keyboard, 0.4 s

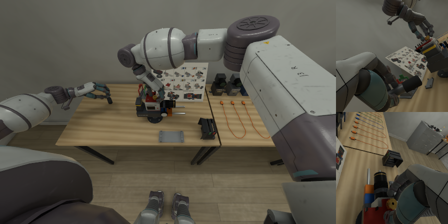R -79 493 474, -8 100 6, 85 10 -51, 36, tips 21 30 153, 34 86 155, 9 87 154. L -430 562 556, 55 77 33, -67 64 -38, 14, tips 22 -39 153, 34 -73 155, 9 -74 154. Base. Head 8 54. Camera 718, 0 81 59, 100 0 0

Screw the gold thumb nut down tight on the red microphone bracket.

R> a1 s1 x13 thumb 0 7 0 index 0 -9 0 middle 0 -5 1 L> x14
